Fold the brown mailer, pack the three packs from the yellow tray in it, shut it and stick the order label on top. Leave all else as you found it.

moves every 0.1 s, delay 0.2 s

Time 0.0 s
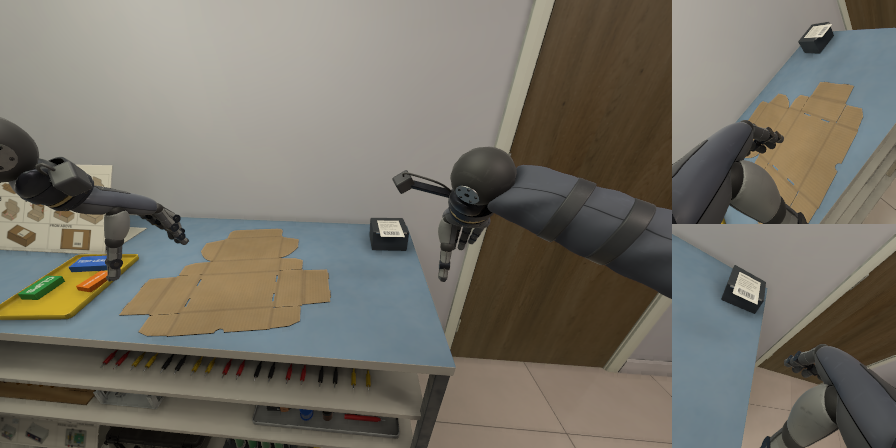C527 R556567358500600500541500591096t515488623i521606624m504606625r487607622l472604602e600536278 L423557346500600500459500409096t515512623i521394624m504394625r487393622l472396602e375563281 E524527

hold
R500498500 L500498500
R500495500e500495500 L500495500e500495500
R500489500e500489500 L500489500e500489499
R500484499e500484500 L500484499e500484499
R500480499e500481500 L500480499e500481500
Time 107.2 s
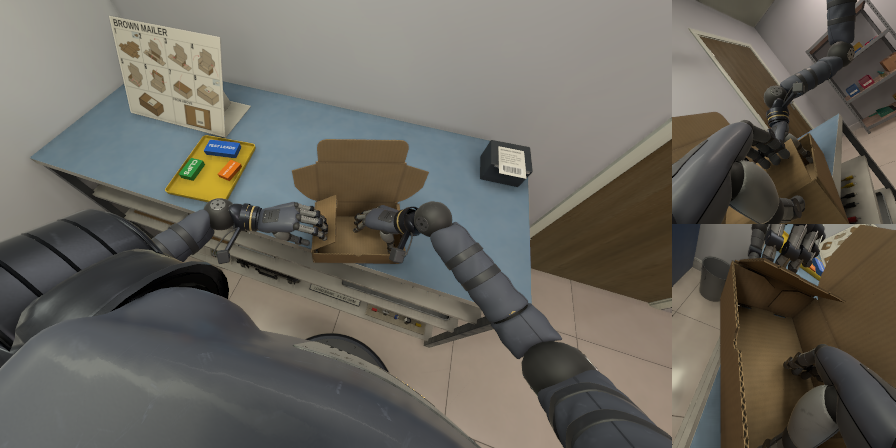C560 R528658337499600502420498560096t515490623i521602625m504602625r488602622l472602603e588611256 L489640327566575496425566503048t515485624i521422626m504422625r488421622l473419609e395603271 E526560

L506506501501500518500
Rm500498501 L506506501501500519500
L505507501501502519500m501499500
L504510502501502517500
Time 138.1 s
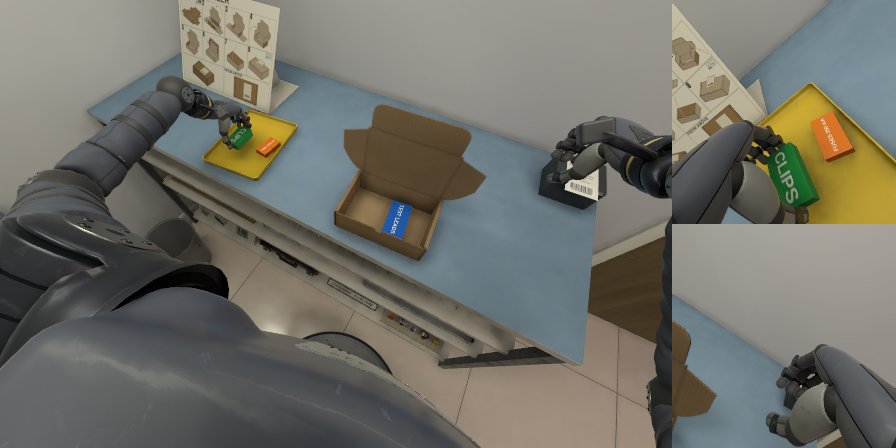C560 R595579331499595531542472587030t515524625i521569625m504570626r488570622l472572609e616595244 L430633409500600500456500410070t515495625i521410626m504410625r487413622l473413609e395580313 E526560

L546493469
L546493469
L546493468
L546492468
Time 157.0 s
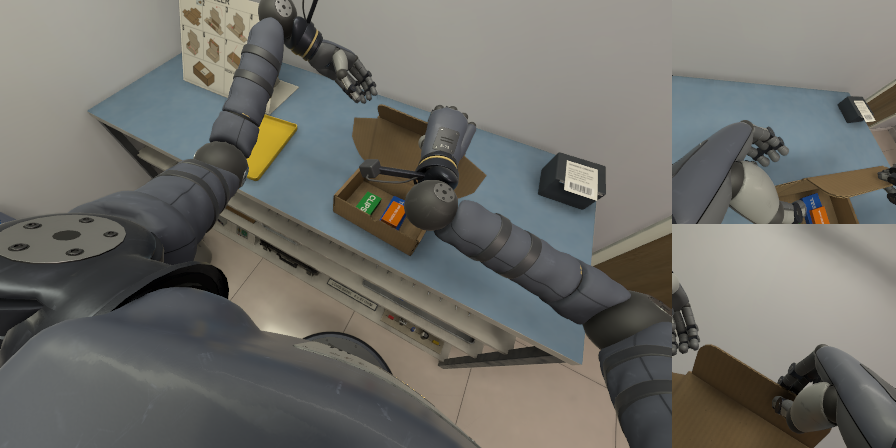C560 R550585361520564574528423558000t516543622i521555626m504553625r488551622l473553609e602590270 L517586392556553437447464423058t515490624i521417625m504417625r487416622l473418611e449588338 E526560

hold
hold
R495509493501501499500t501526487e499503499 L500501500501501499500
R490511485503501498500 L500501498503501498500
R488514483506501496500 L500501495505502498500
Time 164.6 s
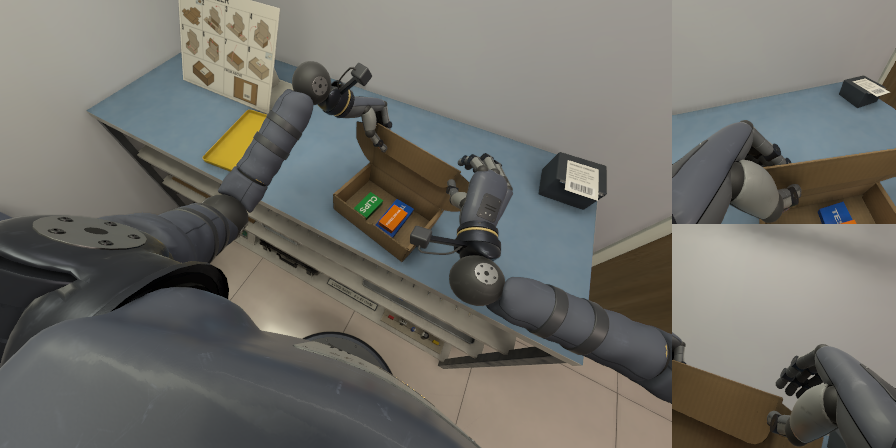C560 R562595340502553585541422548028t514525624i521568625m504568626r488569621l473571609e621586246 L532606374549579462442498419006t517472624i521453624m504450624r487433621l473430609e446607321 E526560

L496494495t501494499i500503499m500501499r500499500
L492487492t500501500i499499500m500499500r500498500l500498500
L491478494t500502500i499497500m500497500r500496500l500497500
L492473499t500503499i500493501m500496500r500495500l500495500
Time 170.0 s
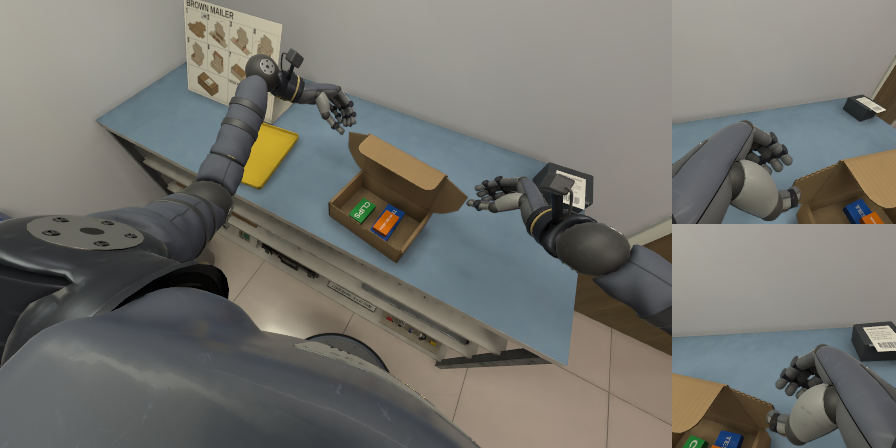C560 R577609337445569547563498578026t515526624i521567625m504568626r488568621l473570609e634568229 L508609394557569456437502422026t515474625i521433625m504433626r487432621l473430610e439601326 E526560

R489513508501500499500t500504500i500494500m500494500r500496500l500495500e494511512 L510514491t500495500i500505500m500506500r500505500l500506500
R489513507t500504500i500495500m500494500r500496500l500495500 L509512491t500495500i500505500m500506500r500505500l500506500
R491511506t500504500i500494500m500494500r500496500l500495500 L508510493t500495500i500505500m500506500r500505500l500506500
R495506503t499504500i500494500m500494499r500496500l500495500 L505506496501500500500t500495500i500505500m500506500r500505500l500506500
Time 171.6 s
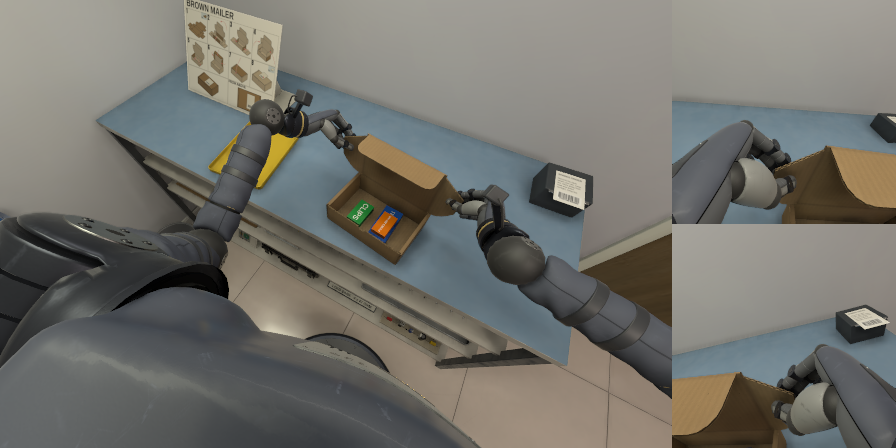C560 R568617340459565564582496557000t514539624i521552625m504552625r487551622l473549609e624586239 L511617384572565477466504406000t515460624i521447625m504448625r487449622l473450610e435616305 E526560

R485501504504517502500 L505502486498481496500
R485501506504517502500i500489496r500499499 L507502487499481496500i498511495m500504498r500500499
R486501506504516502500e469519523 L508502487499482496500i499510496m500503499r500501500e518511468
R486501508504516502500 L510502487499482496500e512507472
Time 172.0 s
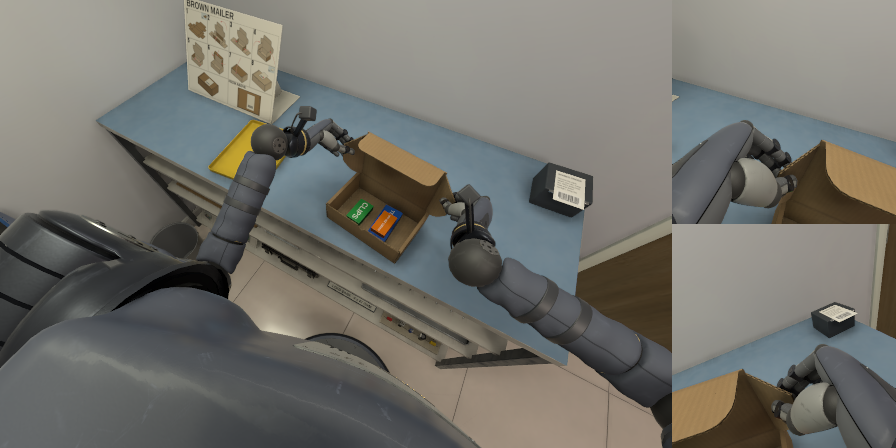C560 R565617340475561575594496534000t515539623i521553626m504551625r488549621l473549609e614596245 L511617380579561498495504400000t516460624i522445626m504449625r488453621l473450610e439623291 E526560

R486501509504516501500e463520520 L511502488500482496500e514506474
R486500510503515501500e458523515 L513502489500482496500t499485494m501505498e519505475
R486500510503514501500t499514495i498487495m501497499e458521512 L514502489500483496500e522504478
R488500509503511501500e465515510 L514501490500487497500e518502484
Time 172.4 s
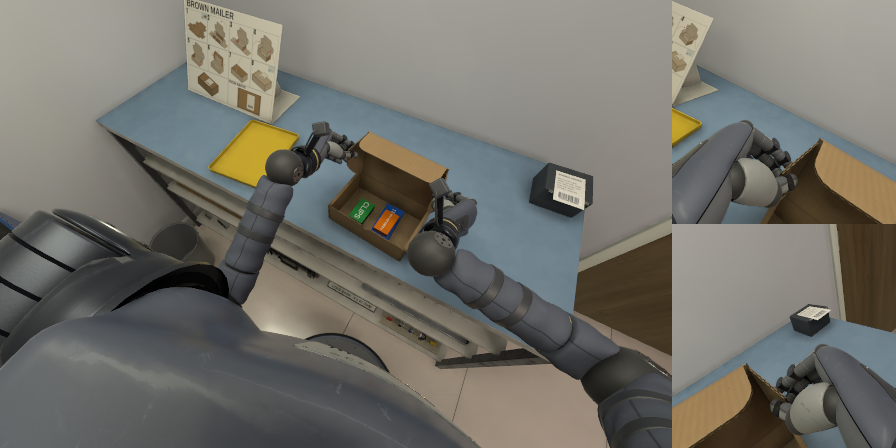C560 R561617343494556582600497509000t517539624i522555627m504551625r488549620l473549609e601604253 L513617376579557522524503403000t517459624i522443626m503447625r488453621l473450610e446626278 E526560

R490500507502507501500e475509507 L512501493500491497500e512501491
Rt498513495m500494496e486504503 L510501495t497486494i499514495m501509496r500502499e505500496
R494500504501499500500 Le501500500
L507500497499502499500
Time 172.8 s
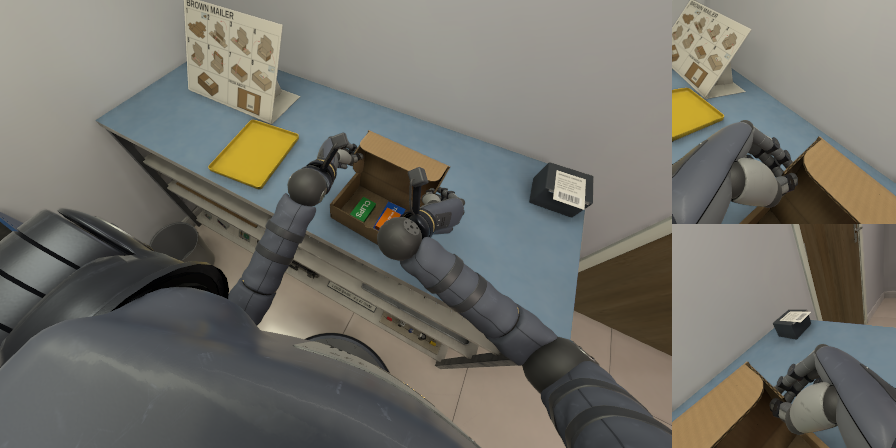C560 R559617345510554584599498490001t518540624i522558627m504554626r488549620l473549609e587610257 L515617374574554540546503411000t517459624i522441627m504445626r488453621l473450610e453627270 E526560

Rt497512496m501493497 L506500498t496487495r501502499
hold
R496499503t498509497i499488496m501495498 Lt497490496i499511496m501507497
R498499502499493501500t499503499i500496499m500498499 L503500499499506500500t499497499i500504499m500502499r500501500e481498515
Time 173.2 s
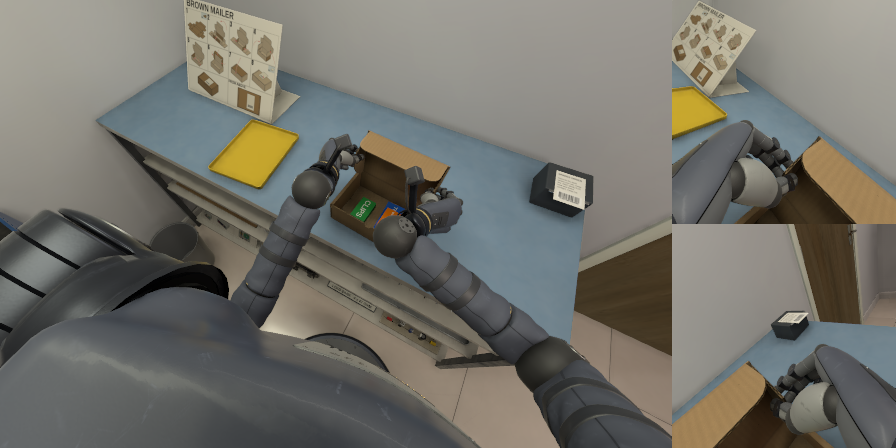C560 R558617345511553584599497488001t517540624i521558627m504554626r488549620l473549609e585611257 L515617374574554541547503412001t517459624i522441627m504445626r487453621l473450610e454627270 E526560

R501499500497489502500t500499500i500501500m499500500r500501500l500501500e512501488 L500499502498511502500t500501500i500499500m500499500r499499500l500499500
R508498496494485501500t500498500i500502500m499502500r500503500l500503500e519501479 L493498508497515505500t500502500i500498500m500498500r499497500l500497500
R517497492492483500500t500497499i500502499m500503499r500504500l500504500 L485498513496516508500t500503500i500497500m500496500r499495500l500496500
R523496489492482500500t500496499i500503499m500505499r500505500l500505500 L481497517497517509500t500504500i500496500m500495500r500495500l500495500
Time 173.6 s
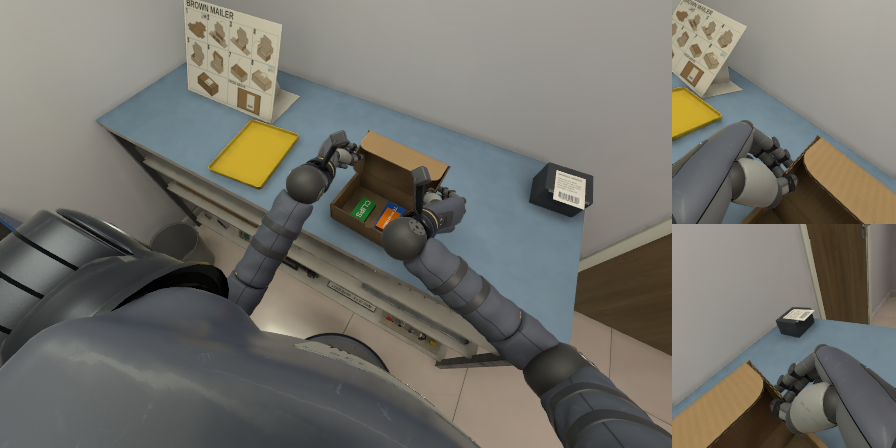C560 R559617345503556583600499498004t517539624i521561628m503555626r488549620l473549609e588611255 L515616374576556534539502408004t517460624i522439627m504444627r487453621l473450610e447627275 E526560

R524496489493482499500t499487500i500511498m500513499r500514501l498518500 L481497518498518507500t499512500i500491499m500488499r499481500l499483500
R522498492496482499500t499479501i500517499m500515500r500524501l499524500 L484498517499519504500t499520501i500485499m500486499r500473500l499476500
R518500495499481500500t499473501i499522499m501525500r500528501l500525501 L488499515499519501500t498527500i499479499m500476499r500472500l499476501
R516501497500480500500t499476501i500520500r500521501l501522500e535475472 L491500514499519499500t499524500i499480499r501476500l500476499
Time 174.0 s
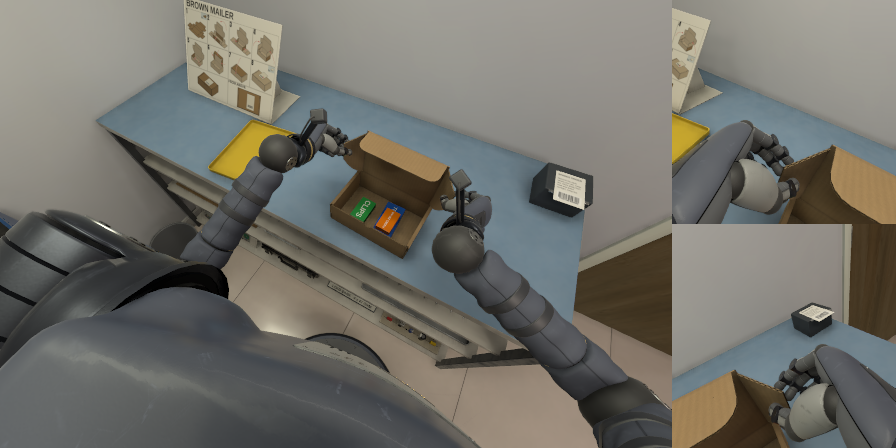C560 R567616340483565574597499524019t516531623i521567626m503564625r488559621l472561610e602607244 L507616381575565512515502401018t517467624i522433626m504436626r486440622l472439610e429620292 E526560

R517500498501481500500t499486500m501517500r500515500l501516499e533472473 L493500514500519499500t499516500m500484500
R517500498501481501500m500508500r500509500 L493501514500519499500t500508500r501492500l501491498
R516501499501481501500l500504499 L494501514500519498500l501497499
R513501506501481501500t500499500 L501500514499519498500
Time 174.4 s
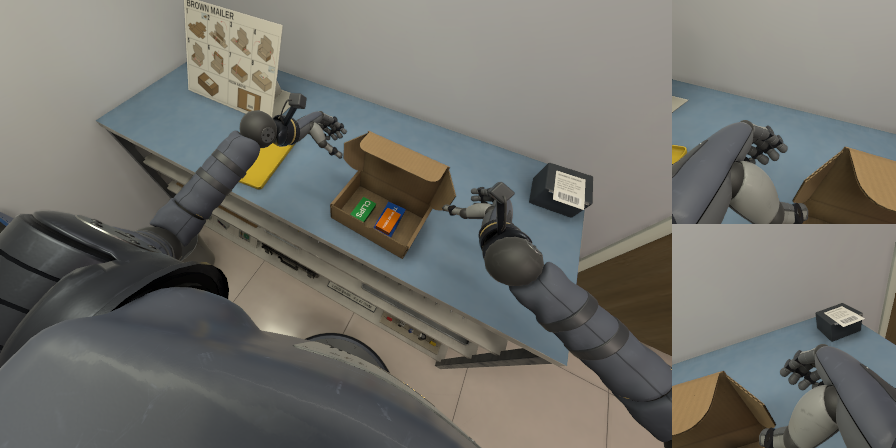C560 R574616339462565566587499550068t515505625i521589626m504587625r488586622l472589609e617598232 L504616386575565490486501401067t515494625i521411625m504413626r487412622l472410609e416609304 E526560

R510500515502480501500 L510500515499519498500
R508500522502481502500 L518500515499519497500
R507500524502482502500 L521500514499518497500
R505500521501485502500 L518500511500514498500
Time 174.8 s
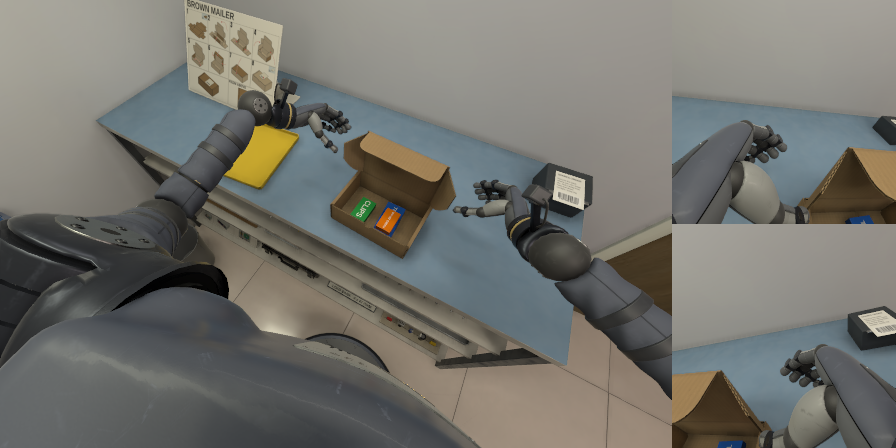C560 R578616342444563554568499573070t515504624i521590626m504589625r488590622l472591609e626587227 L505616392571563469459501409070t515496625i521410625m504411626r488410622l473409608e419602316 E526560

R504499515501490501500 L512499508500510499500
R501498507501495500500 L506499503500506500500
R500499502
hold
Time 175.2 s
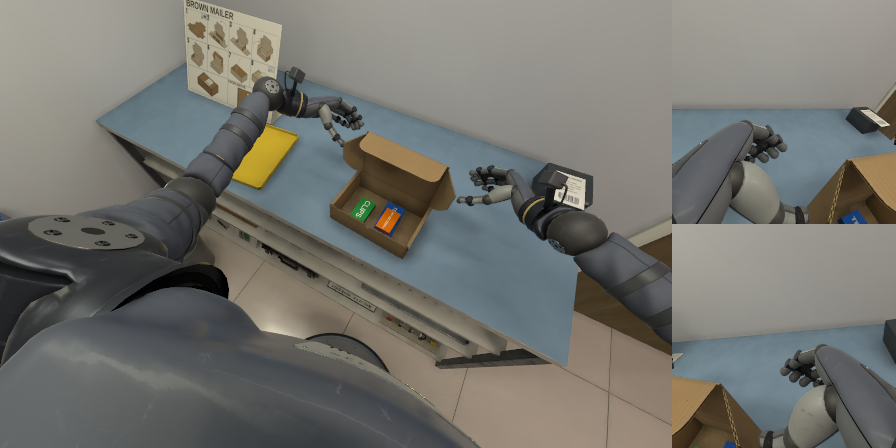C560 R580616350433560543554499584070t515504624i521590626m504589625r488590622l472591609e629578234 L511616395566560455442502418070t515496625i521410625m504411626r488410622l473409608e431599326 E526560

R500500500500500500500
hold
hold
R491501497502499499500t500504500i500498500m500496500r500496500l500495501 L500500491501500499500t500496500i500506501m500504500r500504500l500504501
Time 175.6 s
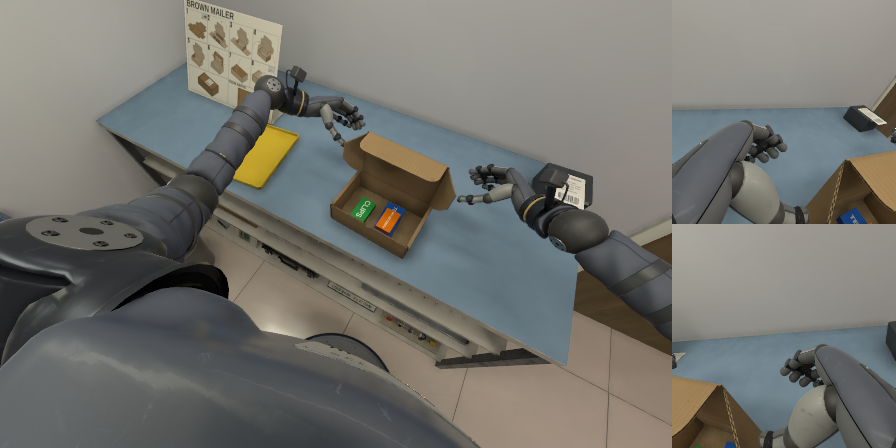C560 R580616350433560543553498585070t515504624i521590626m504589625r488590622l472591609e629577235 L512616395565561454441502419070t515496625i521410625m504411626r488410622l473409608e433598327 E526560

R482501494503498499500t500505500i500497500m500495500r500495500l500494501 L500500481502501497500t500495500m500505500r500505500l500505501
R477500494503496500500t500505500m500495500e498505501 L502500478501504497500i500506500l499505500
R478499497502493502500t500505500i500497500m500495500r500495500l500496500e500499506 L505500480500506497500t500496500i500503500m500505500r500505500l499504500
R480500501502492503500t500504500i500497500m500495500r500495500l500497500e499498509 L508501482498508497500t500496500i500504500m500505500r500505500l500504500
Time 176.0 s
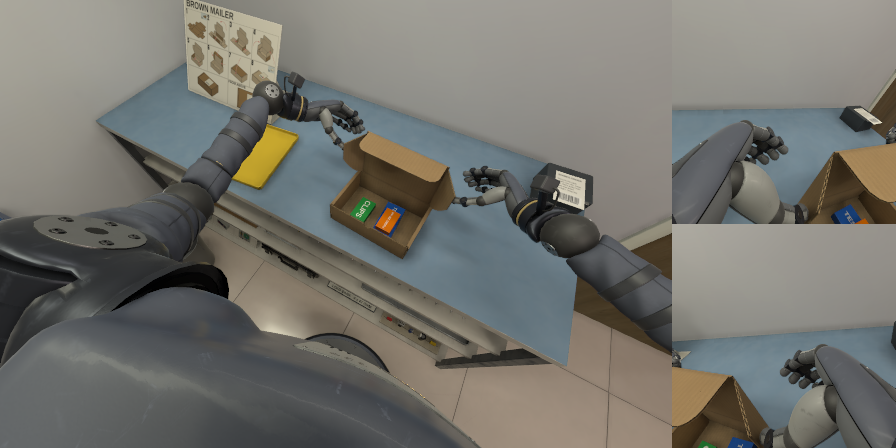C560 R575616348433560543551496586064t515508624i521588626m504585625r488586622l473586610e628580234 L512616390566560454441504420062t515492625i521415626m504415626r488414622l473413609e430600324 E526560

R481502503501492503500t501504500m500495500r500495500l500497500e499495512 L510502483498508498500t500496500i500505500m500505500r500505500l500505500
R483501505501492503500t501504500i500497500m500495500r500495500l500497500e499492515 L512501486498508498500t500496500m500506500r500505500l500505500
R483501506501492503500t501504500i500497500m500495500r500495500l500497500e500489517 L513501487498508498500t501496500i500505500m500506500r500505500l500504500
R483500509501492503500t501504500i500496500m500495500r500495500l500497500e499485523 L515501488497508498500t501496500i500505500m500506500r500505500l500505500
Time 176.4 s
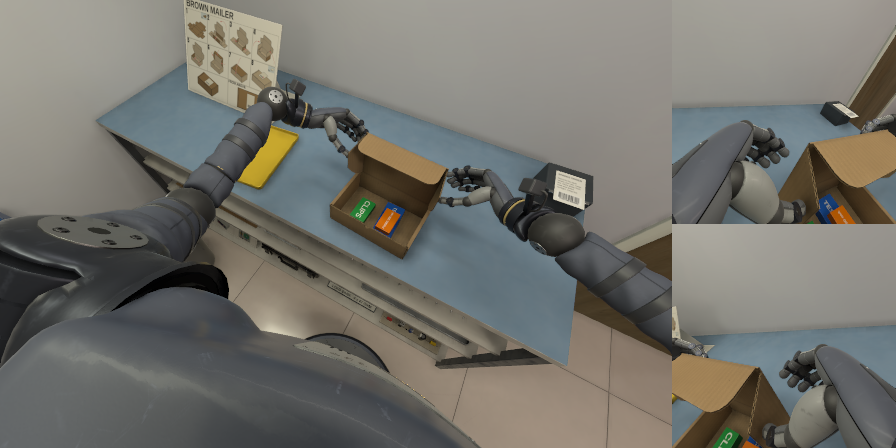C560 R566616349426556536541495591055t514512624i521585626m504580625r488580622l473582610e628578238 L515616383562557446432505427053t514488624i521421626m504420626r488420622l473419609e431602322 E526560

R484500511501492503500t501504500i500496500m500495500r500495500l500497500e499478527 L516501490497508498500t501496500i500505500m500506500r500505500l500505500
R487500511501493503500t501504500i500496500m500495500r500495500l500497500 L515500493498507498500t501495500i500506500m500506500r500505500l500505500
R491500510501495502500t501499501i500495500m500495500r500495500l500497500 L513500495499505499500t501500500i500506500m500506500r500505500l500505500
R494500508t501498501i500494500m500495500r500495500l500497500 L510500497i500506500m500506500r500505500l500505500
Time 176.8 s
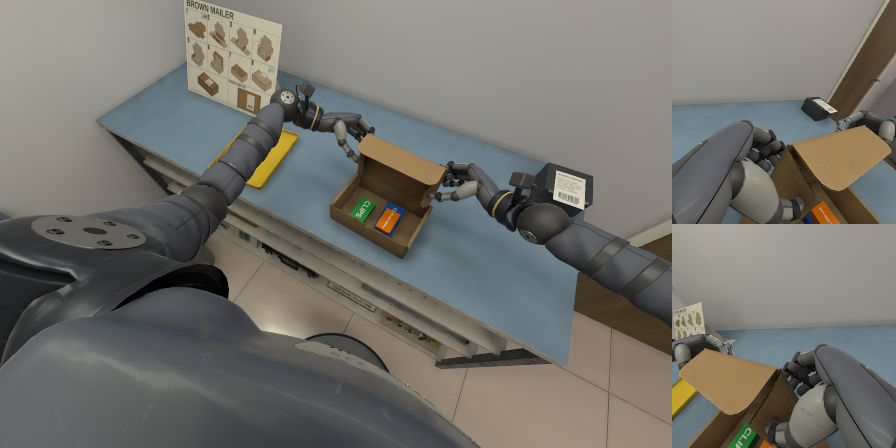C560 R559616352419552528530495595045t514516624i521580626m504574625r488574622l473578610e628572247 L521616378557553437424505435043t514485624i521426626m504428626r488426622l473425609e436602324 E526560

R496500507t501498500i500494500m500495500r500495500l500497500 L508500498i500506500m500506500r500505500l500505500
R497500505i500494500m500495500r500495500l500497500 L506500498500500500500i500501500m500506500r500505500l500505500
R498499505i500493500m500495500r500495500l500496500 L505500499m500506500r500505500l500505500
R499499505i500493500m500495500r500495500 L505500500t502497500i500502499m500501499r500506500l500506500
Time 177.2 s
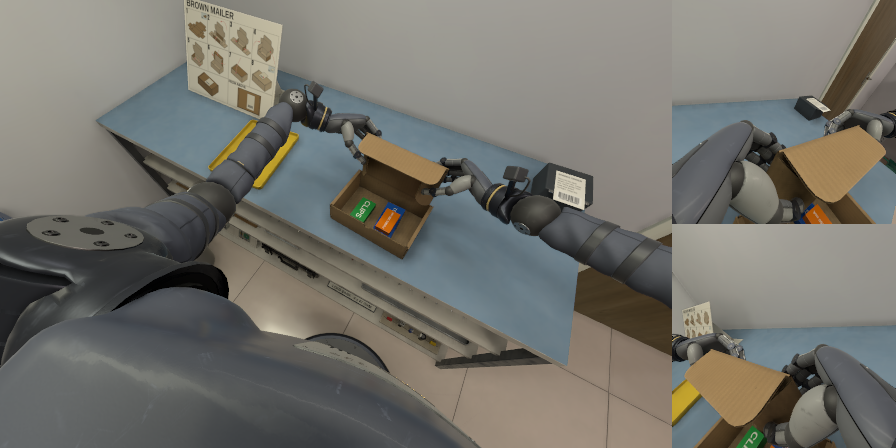C560 R557616355418551525527495596042t513514625i521573626m504567626r488568622l473575610e626566254 L525616377555552435422505438037t513486624i521433626m504435626r488432622l473430609e440602325 E526560

R500499504i500493500m500495500r500495500l500496500 L505500501t503480497i500511497m501504498r500507500l500507500
R500500503i500493500m500494500r500495500l500495500 L504500501t504463490i500520494m501507496l500505500
R500500503i500493499m500499499r500495500 L503500501t505454482i499524491m501512495
R500500503i500492499r500495500l500495500 L502499501t503466486i499521491m500509496
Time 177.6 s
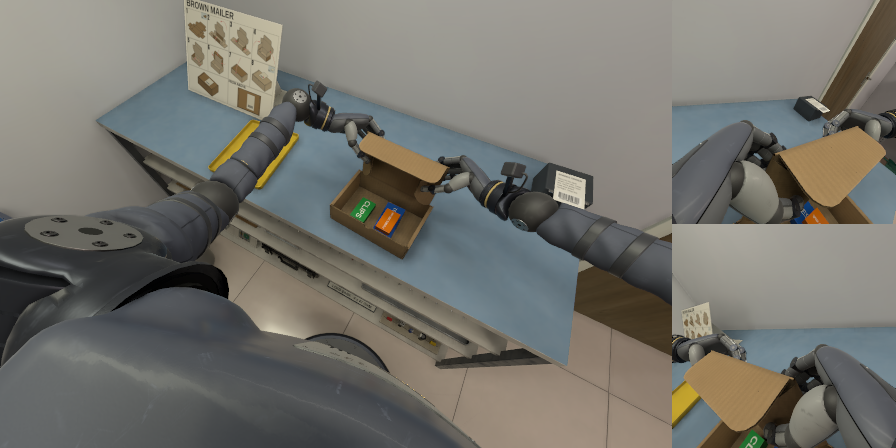C560 R556616357418551525527495596036t514513624i521566626m504562626r488562622l473570610e625566256 L527616377555552434422505438027t515479624i521437625m504439625r488439622l473438609e442602326 E526560

R500500501500500499500t501513499i500495498m500497499r500495500l500490500 L501499500500500499500t502475489i499523490m500511497r500506500l500505500
R497501496504500497500t502531494i499488496m500492498l500490500 L497500497504500497500t502478490r500507500l500506500
R495502491509500494500t504546485i499481491m500488495 L493502492509500494500t502483494i500520493m500509498r500507500l500507500
R494503488512500492500t504542483i499478490m501489495 L491503488512500492500t502478491m501508497
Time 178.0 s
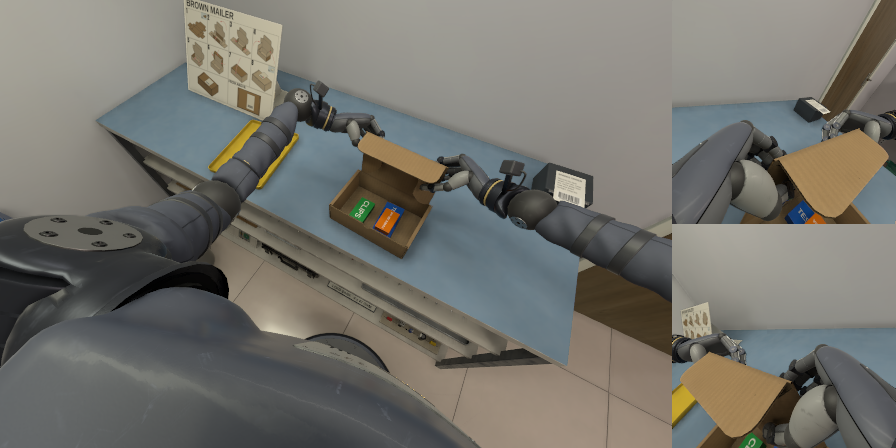C560 R556616358418552526526494596029t515515624i521560625m504559625r488556622l473562610e625565257 L528616377556551435422506438004t515464621i520444623m504446623r488443622l473442609e443602326 E526560

R493503487514500491500t503528487i498475488m501488495r500498500l500497500 L491503487513500491500t501473487i498520490m501508496
R493504487514500491500i499474488m501488496r500494500l500494500 L491503487514501491500t500468484i494521489
R493505487514500491500t502527487i502474488m500486495r500493500l500493500 L491505488514501491500
R491507487514500491500t501530486i499472487m500485494r500494500l500494499 L491507488514500490500t499466483i497526487m500512495r500504500l500504500
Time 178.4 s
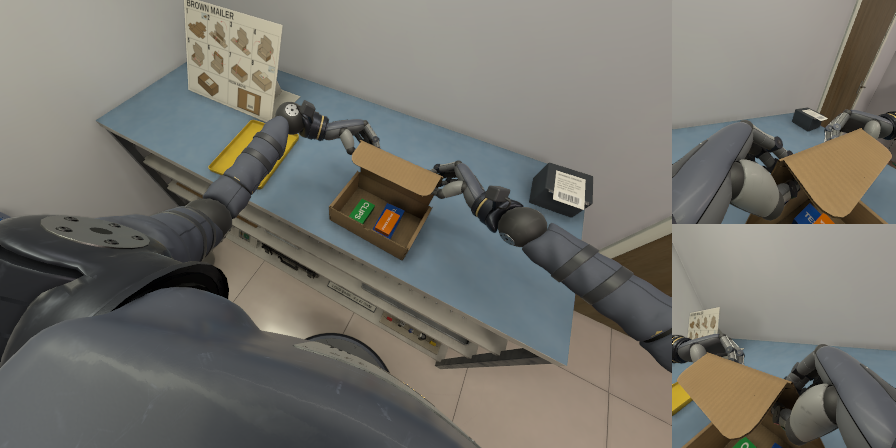C560 R554617354425555536525474593003t516536621i518554624m505553623r488554622l473556610e623583247 L525617373562555445424526440003t518466622i523446624m505449623r488449622l473447609e438607319 E526560

R491509487514500491500t501531485 L492509489514500490500t499466483i498527487m501513495
R491510488513500491500 L492510489514500491500
R492511490512499491500 L493511491513500492500
R494510492510499493500t500533483i498475486 L495511494510501494500t499464481m503512493
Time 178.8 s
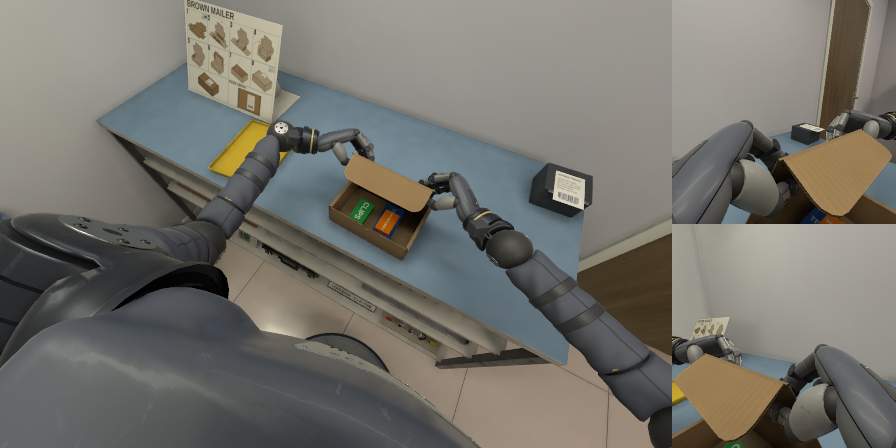C560 R551619349433556548520452585002t518534622i521552625m505550625r488547622l473549609e616599236 L522619368571556457430549448002t518466623i521447625m503451624r488452622l473450609e435613310 E526560

R496509495507500495500 L497509497507501496500
R498507498503500497500 L499507500
hold
Rt499533484m500487492 Lt497464481
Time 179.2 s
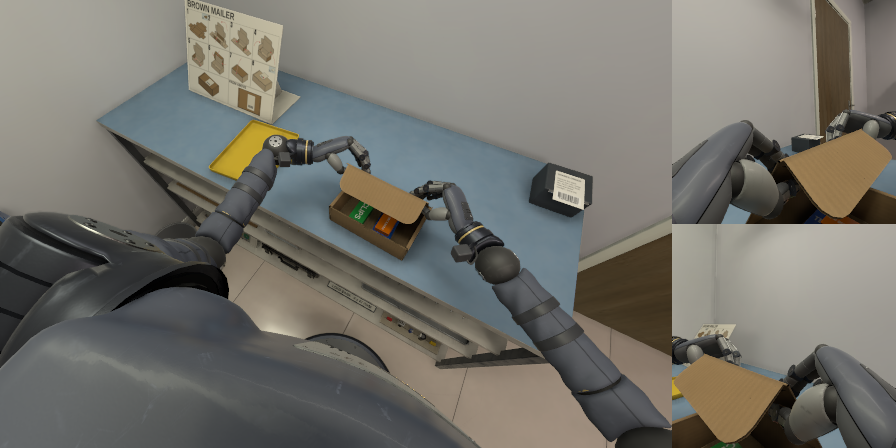C560 R549621346438555556516439577002t518534622i521552625m505550625r488547622l473549609e609607229 L519621365575555465434562457002t518466623i521448625m505450624r488453622l473451609e435617304 E526560

hold
Rt498526490i499481491m500490494
R501506498t499509497i500493497m500497498
R503507495499499500500t500499500i500501500m501501500r500501500l500501500
R507506493t500498500i501502500m500502500r500502500l500502500
